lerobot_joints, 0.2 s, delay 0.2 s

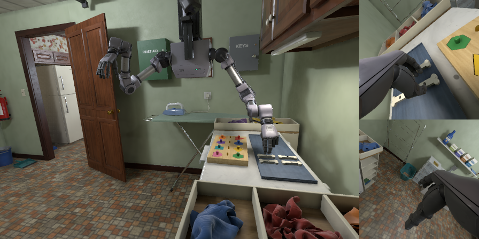R joints 36 42 127 48 -115 26, 486 -386 488, 0 0 -100, 100 0 0, 96, tips 15 -12 123, 26 105 124, 5 106 125, -16 106 122, -40 102 103. L joints -8 32 91 28 -46 5, 437 472 55, 0 1 -100, -100 -5 0, 33, tips 15 -23 124, 23 -71 125, 5 -71 125, -11 -40 66, -27 -38 59. Torso joints 792. Base. Camera 1447 275 460, -94 -26 -22, -25 97 -5
{"right_j1.pos": 35.8, "right_j2.pos": 42.0, "right_j3.pos": 126.8, "right_j4.pos": 47.8, "right_j5.pos": -115.3, "right_j6.pos": 26.3, "right_grip.pos": 100, "right_thumb_x.pos": 15.0, "right_thumb_y.pos": -12.1, "right_thumb_z.pos": 123.1, "right_index_x.pos": 25.9, "right_index_y.pos": 105.4, "right_index_z.pos": 124.4, "right_middle_x.pos": 5.0, "right_middle_y.pos": 106.3, "right_middle_z.pos": 125.3, "right_ring_x.pos": -16.1, "right_ring_y.pos": 106.2, "right_ring_z.pos": 121.7, "right_little_x.pos": -39.7, "right_little_y.pos": 102.0, "right_little_z.pos": 103.2, "left_j1.pos": -8.5, "left_j2.pos": 31.7, "left_j3.pos": 91.5, "left_j4.pos": 27.7, "left_j5.pos": -45.8, "left_j6.pos": 5.5, "left_grip.pos": 34, "left_thumb_x.pos": 14.9, "left_thumb_y.pos": -22.8, "left_thumb_z.pos": 123.8, "left_index_x.pos": 22.6, "left_index_y.pos": -71.0, "left_index_z.pos": 124.7, "left_middle_x.pos": 5.0, "left_middle_y.pos": -70.6, "left_middle_z.pos": 125.1, "left_ring_x.pos": -11.3, "left_ring_y.pos": -40.3, "left_ring_z.pos": 65.8, "left_little_x.pos": -27.1, "left_little_y.pos": -37.6, "left_little_z.pos": 59.2, "t1.pos": 791.9, "forward.pos": 0.0, "left.pos": 0.0, "turn_left.pos": 0.0}

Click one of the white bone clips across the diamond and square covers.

{"right_j1.pos": 35.8, "right_j2.pos": 41.9, "right_j3.pos": 126.8, "right_j4.pos": 47.7, "right_j5.pos": -115.3, "right_j6.pos": 26.3, "right_grip.pos": 100, "right_thumb_x.pos": 15.0, "right_thumb_y.pos": -12.0, "right_thumb_z.pos": 123.1, "right_index_x.pos": 25.9, "right_index_y.pos": 105.4, "right_index_z.pos": 124.4, "right_middle_x.pos": 5.0, "right_middle_y.pos": 106.3, "right_middle_z.pos": 125.3, "right_ring_x.pos": -16.1, "right_ring_y.pos": 106.2, "right_ring_z.pos": 121.8, "right_little_x.pos": -39.7, "right_little_y.pos": 102.0, "right_little_z.pos": 103.2, "left_j1.pos": -7.8, "left_j2.pos": 32.4, "left_j3.pos": 88.5, "left_j4.pos": 33.3, "left_j5.pos": -44.0, "left_j6.pos": -1.7, "left_grip.pos": 35, "left_thumb_x.pos": 14.8, "left_thumb_y.pos": -22.1, "left_thumb_z.pos": 124.3, "left_index_x.pos": 22.7, "left_index_y.pos": -71.6, "left_index_z.pos": 124.8, "left_middle_x.pos": 5.0, "left_middle_y.pos": -70.0, "left_middle_z.pos": 125.1, "left_ring_x.pos": -11.5, "left_ring_y.pos": -40.3, "left_ring_z.pos": 65.6, "left_little_x.pos": -27.4, "left_little_y.pos": -37.7, "left_little_z.pos": 58.8, "t1.pos": 791.9, "forward.pos": 0.2, "left.pos": -0.2, "turn_left.pos": 0.0}
